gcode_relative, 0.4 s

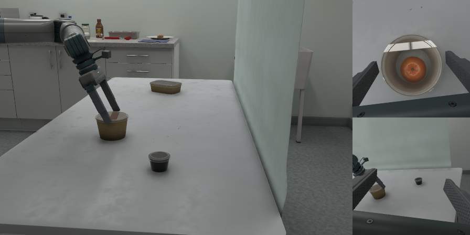R 546 -30 331, 46 89 -7, 82 -45 -36, 128. L 516 589 85, 33 26 -91, 62 -78 0, 128. Camera 1455 -160 435, -62 73 -29, 76 65 1

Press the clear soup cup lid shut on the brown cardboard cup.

T2 G91 G1 X1.7 Y2.0 Z13.1
